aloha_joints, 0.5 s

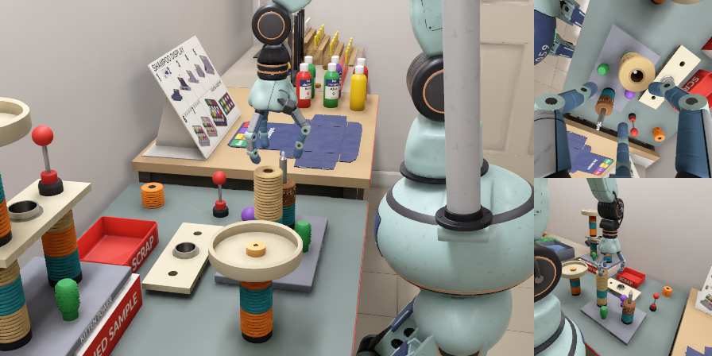R joints -13 0 138 -2 35 7, 282 70 262, 0 1 -100, 99 15 0, 82, tips 0 -49 147, 42 24 146, -42 24 147. Torso joints 281. Base. Camera -96 1153 706, 31 -86 -40, -94 -34 0
[-0.231, -0.005, 2.403, -0.040, 0.618, 0.116, 0.57, 0.000, -0.049, 0.147, 0.042, 0.024, 0.146, -0.042, 0.024, 0.147, 0.281, 0.000, 0.000, 0.000]

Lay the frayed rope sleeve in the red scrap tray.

[0.113, 0.053, 2.387, 0.027, 0.576, -0.281, 0.58, 0.000, -0.050, 0.147, 0.043, 0.024, 0.146, -0.042, 0.024, 0.147, 0.281, 0.000, 0.000, 0.000]
